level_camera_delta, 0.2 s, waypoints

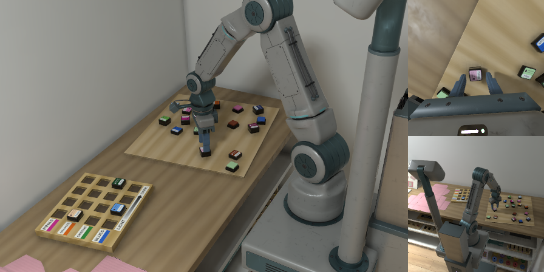R -41 828 1250, 0 100 0, -24 0 97, 46. Base. Camera 877, -3 54 84, 100 5 0

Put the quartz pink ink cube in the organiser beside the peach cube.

R500512499500500500501 B500500500
